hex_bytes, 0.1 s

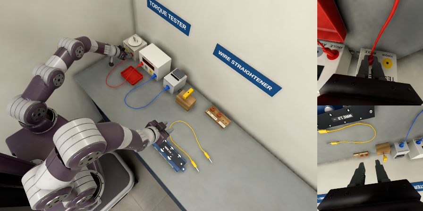R 65 778 300, 55 67 50, -67 0 74, 32. L -186 942 906, 52 71 48, -68 -1 74, 14. Base. Camera 996, 2 88 47, 100 -3 0

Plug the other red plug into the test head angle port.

8038017F4800800800A967F98007FF800800800FFF800800800
